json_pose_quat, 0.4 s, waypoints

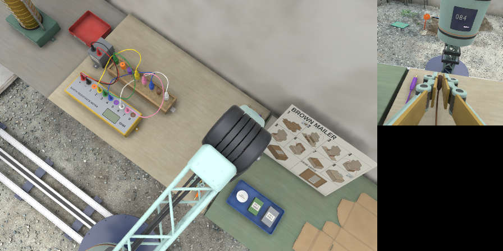R 555 -83 68, -80 -2 -60, -2 100 0, 11. Camera 419 0 1282, 26 8 -96, 58 -81 9
{"arm": {"position": [0.555, -0.083, 0.068], "rotation": [0.447, 0.010, -0.894, 0.006], "gripper": 0.011}}

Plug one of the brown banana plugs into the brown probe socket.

{"arm": {"position": [0.626, -0.025, 0.204], "rotation": [0.282, -0.024, -0.959, 0.011], "gripper": 0.000}}
